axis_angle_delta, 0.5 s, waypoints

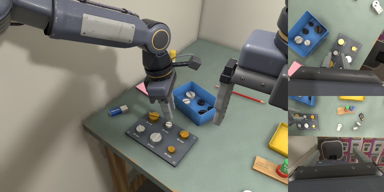R 430 -110 295, 0 0 -100, 0 -100 0, 110. L 596 106 82, 7 -23 -97, -96 -28 0, 29. Camera 194 -83 519, 62 43 -66, 55 -84 -2

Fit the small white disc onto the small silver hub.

right position: 0.0 0.0 0.0; rotation: 0.84 -0.50 0.18 0.1
left position: 0.0 0.0 3.0; rotation: 0.57 0.75 0.34 0.2
